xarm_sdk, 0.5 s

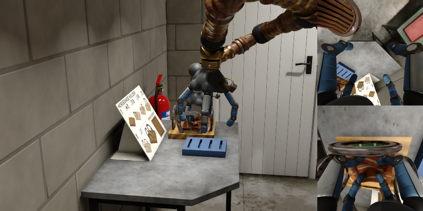R 570 -512 77, 0 -17 -99, 70 70 -12, 60, tips 0 -40 179, 40 0 179, 0 40 179, -40 0 179. L 464 200 302, 7 -8 -99, 0 100 -8, 137, tips 0 79 179, 79 0 179, 0 -78 179, -79 0 178. Base. Camera 364 1432 682, 20 -94 -26, -98 -20 -3
right.set_servo_cartesian([569.6, -512.4, 76.7, -173.0, 6.6, 135.9])
right.set_gripper_position(260)
right.move_thumb(0.0, -39.6, 178.7)
right.move_index(39.6, 0.2, 178.6)
right.move_middle(0.1, 39.7, 179.1)
right.move_ring(-39.9, -0.1, 178.6)
left.set_servo_cartesian([464.1, 200.0, 302.2, -175.3, 4.2, -179.8])
left.set_gripper_position(597)
left.move_thumb(0.0, 78.7, 178.6)
left.move_index(78.5, 0.2, 179.0)
left.move_middle(0.2, -78.1, 179.0)
left.move_ring(-78.8, -0.4, 178.4)
base.move(0.0, 0.0, 0.0)

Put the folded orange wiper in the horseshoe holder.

right.set_servo_cartesian([570.7, -513.7, 69.3, -173.0, 6.7, 135.8])
right.set_gripper_position(293)
right.move_thumb(0.0, -45.6, 178.7)
right.move_index(45.7, 0.2, 178.6)
right.move_middle(0.1, 45.7, 179.1)
right.move_ring(-45.9, -0.1, 178.6)
left.set_servo_cartesian([464.3, 200.0, 302.2, -175.2, 4.2, -179.8])
left.set_gripper_position(598)
left.move_thumb(0.0, 78.9, 178.6)
left.move_index(78.9, 0.2, 179.0)
left.move_middle(0.2, -78.4, 179.0)
left.move_ring(-79.1, -0.4, 178.4)
base.move(-0.1, 0.1, 0.0)
